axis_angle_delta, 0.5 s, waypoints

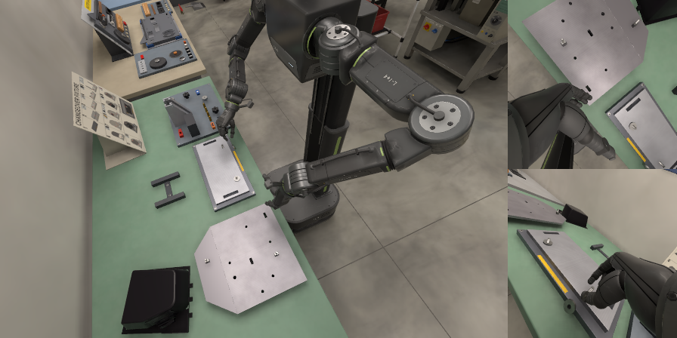R 381 -11 958, 10 28 -95, 90 38 21, 7, tips 13 25 104, 13 53 105, 5 37 63, -8 34 56, -18 33 50. L 351 331 1021, 23 -84 -48, -17 -52 83, 81, tips 13 11 103, 17 -89 104, 3 -90 105, -11 -90 102, -24 -88 86. Base. Camera 469 699 1701, -13 -56 -82, -92 38 -11

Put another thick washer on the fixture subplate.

right position: -1.1 0.1 -0.6; rotation: 0.32 0.17 -0.93 18.8; gripper: 0.7; thumb: 0.0 0.0 0.0; index: 0.0 0.1 0.0; middle: 0.0 0.1 -0.1; ring: 0.0 0.0 0.0; little: 0.0 0.0 0.0
left position: 0.0 0.0 0.0; thumb: 0.0 0.0 0.0; index: 0.0 0.0 0.0; middle: 0.0 0.1 0.0; ring: 0.0 0.1 0.0
base: 0.0 0.0 0.0
